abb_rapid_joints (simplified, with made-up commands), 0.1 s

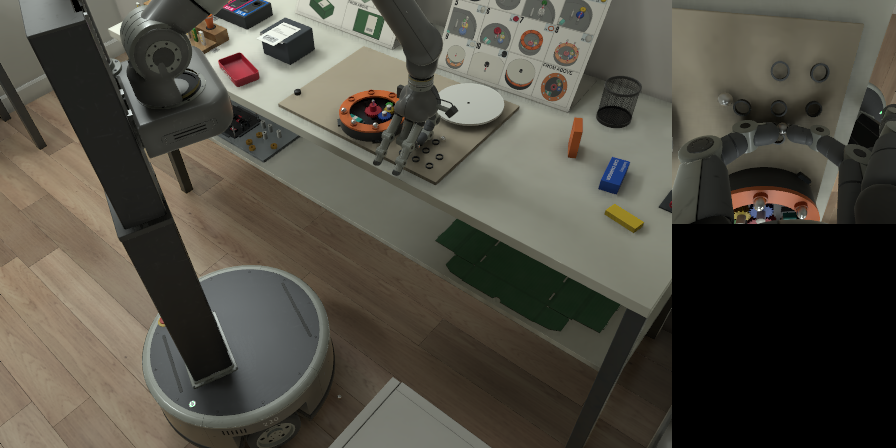R joints 0 55 -15 98 9 39 123, 590 -117 860, -6 -2 -100, -92 -37 7, 8, tips 0 -18 158, 30 119 162, 0 13 160, -30 119 162. Torso joints 880. Base. Camera -29 -1152 1847, 24 65 -72, 90 -43 -9
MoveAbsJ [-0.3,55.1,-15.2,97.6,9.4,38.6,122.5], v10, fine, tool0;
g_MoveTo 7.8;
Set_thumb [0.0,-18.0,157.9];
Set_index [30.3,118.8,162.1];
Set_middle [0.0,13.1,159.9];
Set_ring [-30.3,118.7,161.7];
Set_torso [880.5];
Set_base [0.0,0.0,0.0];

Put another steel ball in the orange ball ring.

MoveAbsJ [-0.4,54.7,-15.3,97.7,9.2,39.0,122.5], v30, fine, tool0;
g_MoveTo 0.0;
Set_thumb [0.0,-14.5,156.0];
Set_index [30.3,110.8,168.1];
Set_middle [0.0,7.7,157.0];
Set_ring [-30.3,110.6,167.8];
